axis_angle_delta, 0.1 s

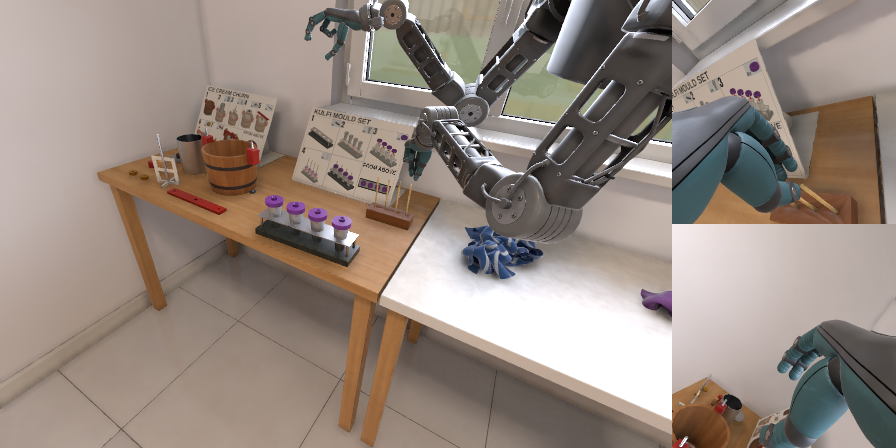R 631 -262 497, 59 -2 -80, 80 -4 59, 60, tips 15 9 124, 24 84 126, 7 84 125, -10 40 66. L 296 -193 187, 3 -9 -100, -32 94 -9, 9, tips 14 -28 124, 21 -54 126, 6 -49 125, -10 -41 59. Base. Camera 320 739 562, 18 -82 -54, -97 -26 6

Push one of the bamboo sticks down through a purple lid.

right position: 0.0 0.0 0.0; gripper: 5.9; thumb: 0.0 0.0 0.0; index: 0.0 0.0 0.0; middle: 0.0 0.0 0.0; ring: 0.0 0.0 0.0
left position: 0.0 0.0 0.0; gripper: 0.8; thumb: 0.0 0.2 0.0; index: 0.0 0.4 -0.2; middle: 0.0 0.0 0.0; ring: 0.0 0.0 0.0
base: 0.0 0.0 0.0
